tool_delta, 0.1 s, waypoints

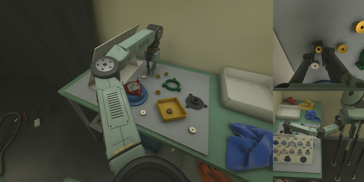R 93 424 611, 0 100 0, 81 0 -59, 16. Base. Head 18 45. Camera 459, 0 71 71, 100 0 0

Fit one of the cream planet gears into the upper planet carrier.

R481502469500500488496 B500500500 E496499
